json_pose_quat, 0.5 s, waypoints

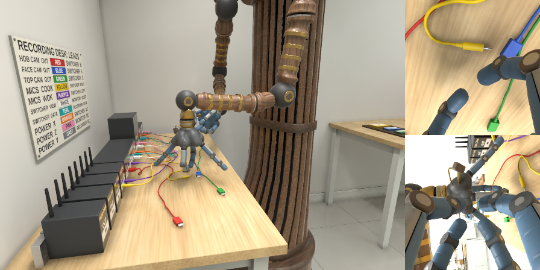R 389 -73 189, 85 50 -16, -46 56 -69, 29, tips 0 -24 179, 25 0 179, 0 25 179, -25 0 179. L 540 83 53, 0 0 -100, -72 -69 0, 24, tips 0 22 163, 145 0 159, 0 -22 163, -146 0 157. Base. Camera 990 892 436, -52 -81 -25, -84 55 -3
{"right": {"position": [0.389, -0.073, 0.189], "rotation": [0.645, -0.462, 0.604, -0.076], "gripper": 0.029, "thumb": [0.000, -0.024, 0.179], "index": [0.025, 0.000, 0.179], "middle": [0.000, 0.025, 0.179], "ring": [-0.025, 0.000, 0.179]}, "left": {"position": [0.540, 0.083, 0.053], "rotation": [0.002, -0.919, 0.394, -0.001], "gripper": 0.024, "thumb": [0.000, 0.022, 0.163], "index": [0.145, 0.000, 0.159], "middle": [0.000, -0.022, 0.163], "ring": [-0.146, 0.000, 0.157]}, "base": [0.000, 0.000, 0.000]}

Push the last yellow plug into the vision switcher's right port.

{"right": {"position": [0.389, -0.074, 0.189], "gripper": 0.030, "thumb": [0.000, -0.025, 0.179]}, "left": {"position": [0.521, 0.058, 0.053], "rotation": [0.001, -0.994, 0.113, -0.001], "thumb": [0.000, 0.022, 0.162], "index": [0.147, 0.000, 0.157], "ring": [-0.147, 0.000, 0.157]}}
